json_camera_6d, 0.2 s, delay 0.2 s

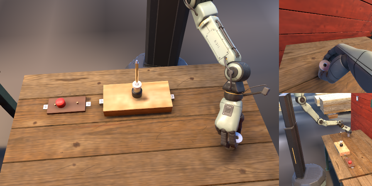R 370 176 887, 35 72 61, -60 67 -45, 35, tips 20 28 148, 31 82 150, 8 83 149, -14 52 68. Base. Camera 905, 1 -55 -83
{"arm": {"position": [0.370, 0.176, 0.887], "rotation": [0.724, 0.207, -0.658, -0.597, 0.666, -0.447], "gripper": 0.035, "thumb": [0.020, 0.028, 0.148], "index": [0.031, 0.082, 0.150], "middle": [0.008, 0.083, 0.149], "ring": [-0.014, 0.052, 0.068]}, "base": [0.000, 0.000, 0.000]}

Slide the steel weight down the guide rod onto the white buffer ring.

{"arm": {"position": [0.357, 0.137, 0.850], "rotation": [0.710, 0.229, -0.666, -0.619, 0.654, -0.435], "gripper": 0.021, "thumb": [0.022, 0.058, 0.139], "index": [0.029, 0.068, 0.146], "middle": [0.007, 0.068, 0.144], "ring": [-0.014, 0.051, 0.068]}, "base": [0.000, 0.000, 0.000]}
